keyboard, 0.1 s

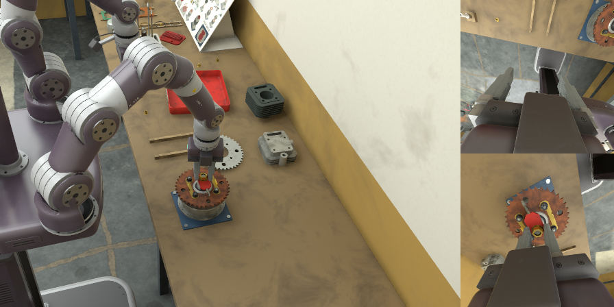R 15 1058 1013, -1 100 0, -100 -1 -7, 28. L -213 892 1213, 0 100 1, 32 0 -95, 94. Base. Camera 1199, 6 69 72, 100 -9 0

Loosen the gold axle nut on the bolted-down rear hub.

R> e6
